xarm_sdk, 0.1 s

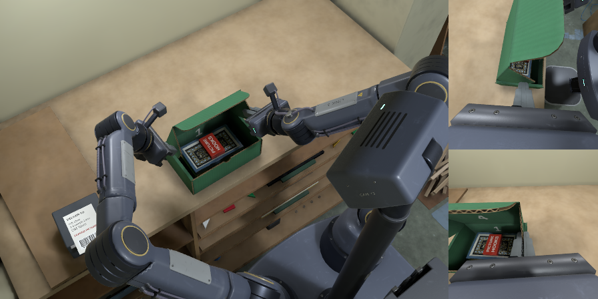R 478 -113 147, 81 3 -58, 6 -100 3, 2. L 490 127 156, 0 -54 -84, -100 -1 0, 0. Base. Camera -172 426 1239, 45 -32 -83, -58 -81 -1
right.set_servo_cartesian([477.5, -113.1, 147.0, 177.2, -54.5, 5.7])
right.set_gripper_position(17)
left.set_servo_cartesian([489.5, 127.4, 156.4, 179.9, -33.0, -89.7])
left.set_gripper_position(0)
base.move(0.0, 0.0, 0.0)

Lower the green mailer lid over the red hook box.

right.set_servo_cartesian([478.1, -107.8, 147.7, 180.8, -54.5, -2.5])
right.set_gripper_position(0)
left.set_servo_cartesian([492.2, 116.1, 157.7, 180.0, -33.0, -89.7])
left.set_gripper_position(30)
base.move(0.0, 0.1, 0.0)
